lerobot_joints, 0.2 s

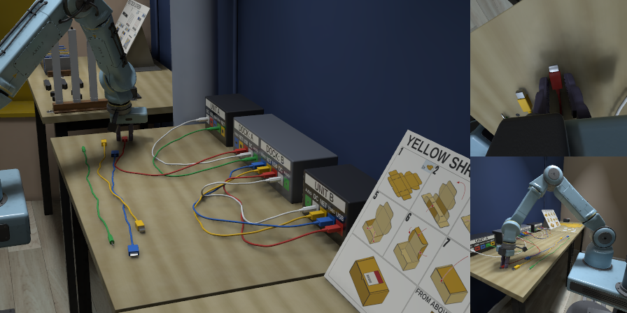R joints -15 40 24 110 -18 26 -43, 476 312 14, 5 25 -97, 98 -18 0, 23. Torso joints 407. Base. Camera 125 -1620 608, 32 89 -32, 94 -34 0
{"j1.pos": -15.5, "j2.pos": 40.5, "j3.pos": 24.0, "j4.pos": 110.0, "j5.pos": -18.3, "j6.pos": 25.5, "j7.pos": -42.7, "grip.pos": 32, "t1.pos": 407.2, "forward.pos": 0.0, "left.pos": 0.0, "turn_left.pos": 0.0}

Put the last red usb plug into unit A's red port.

{"j1.pos": -15.5, "j2.pos": 40.6, "j3.pos": 23.9, "j4.pos": 109.9, "j5.pos": -18.3, "j6.pos": 25.4, "j7.pos": -42.7, "grip.pos": 18, "t1.pos": 407.1, "forward.pos": 0.1, "left.pos": 0.1, "turn_left.pos": 0.0}
